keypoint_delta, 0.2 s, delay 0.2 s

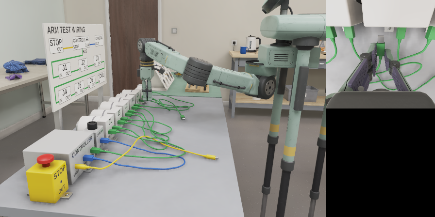R -74 327 1334, 1 100 0, 15 0 99, 15. Base. Camera 398, 0 28 96, 100 0 0

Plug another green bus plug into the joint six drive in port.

R493518502500500515495499486 B500500500
